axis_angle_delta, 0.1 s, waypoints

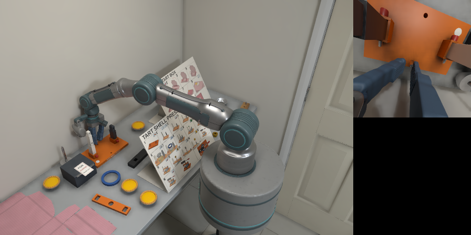R 770 -107 37, 1 9 -100, 34 93 9, 17. Base. Camera -8 939 1119, 24 -76 -60, -96 -30 0

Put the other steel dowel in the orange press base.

position: 0.0 0.0 1.9; rotation: -0.59 -0.81 -0.02 0.1; gripper: 2.4
base: 0.0 0.0 0.0
